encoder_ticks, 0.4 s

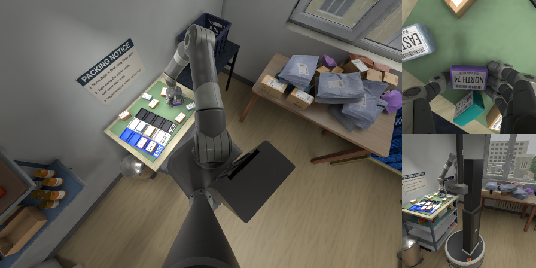R joints 37 70 28 90 -61 40 -49, 609 -162 41, 0 0 -100, 53 85 0, 76, tips 0 -51 176, 30 46 178, 0 48 178, -30 47 178. Torso joints 918. Base. Camera -18 120 984, 27 -24 -93, -66 -75 0
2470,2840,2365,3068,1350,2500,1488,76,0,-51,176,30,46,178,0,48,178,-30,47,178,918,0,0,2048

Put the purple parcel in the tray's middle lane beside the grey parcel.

2466,2799,2381,3097,1357,2520,1468,59,0,-46,176,30,43,178,0,45,178,-30,44,178,918,0,0,2048
